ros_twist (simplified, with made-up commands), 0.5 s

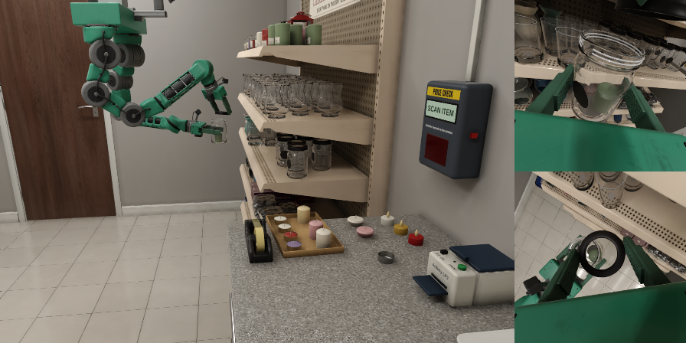R 475 -12 192, 36 36 -86, 71 -70 1, 75. L 457 20 90, 97 -19 -14, -20 -98 0, 79. Base. Camera 447 -1922 440, 10 95 -28, 99 -10 -1

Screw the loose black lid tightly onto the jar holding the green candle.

right_twist: {linear: {x: -0.033, y: 0.069, z: -0.024}, angular: {x: -0.01, y: 0.03, z: 0.22}}
right_gripper: {position: 0.060}
left_twist: {linear: {x: 0.000, y: 0.000, z: 0.000}, angular: {x: 0.00, y: 0.00, z: 0.00}}
left_gripper: {position: 0.060}
cmd_vel: {linear: {x: 0.000, y: 0.000}, angular: {z: 0.000}}
